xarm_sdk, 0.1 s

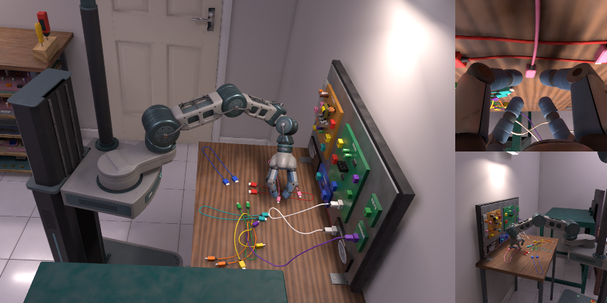R 630 167 42, 9 -61 -79, 78 -46 44, 40, tips 0 -30 157, 29 0 157, 0 29 157, -29 0 157. Base. Camera 528 -918 1068, -9 78 -62, 98 18 9
arm.set_servo_cartesian([629.7, 166.8, 41.6, 151.1, 25.6, 46.0])
arm.set_gripper_position(212)
arm.move_thumb(0.0, -29.7, 157.0)
arm.move_index(29.5, 0.0, 157.2)
arm.move_middle(0.0, 29.4, 157.2)
arm.move_ring(-29.2, 0.0, 157.4)
base.move(0.0, 0.0, 0.0)

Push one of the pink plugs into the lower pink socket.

arm.set_servo_cartesian([630.6, 166.5, 29.4, 151.1, 25.4, 46.2])
arm.set_gripper_position(213)
arm.move_thumb(0.0, -30.2, 156.6)
arm.move_index(29.9, 0.0, 156.7)
arm.move_middle(0.0, 28.7, 157.2)
arm.move_ring(-29.3, 0.0, 157.3)
